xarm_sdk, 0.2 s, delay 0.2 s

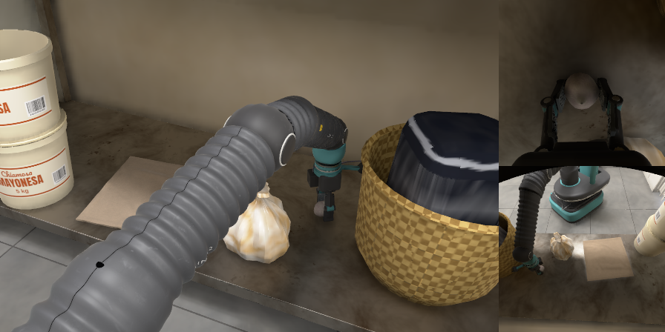R 709 432 171, 10 -3 -99, -28 -96 0, 47. Camera 156 -227 870, 36 74 -57, 91 -41 5
arm.set_servo_cartesian([708.6, 431.9, 171.0, 180.0, -6.0, -16.3])
arm.set_gripper_position(416)

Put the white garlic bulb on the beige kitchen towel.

arm.set_servo_cartesian([678.0, 459.3, 220.2, 180.2, -6.1, -14.3])
arm.set_gripper_position(338)
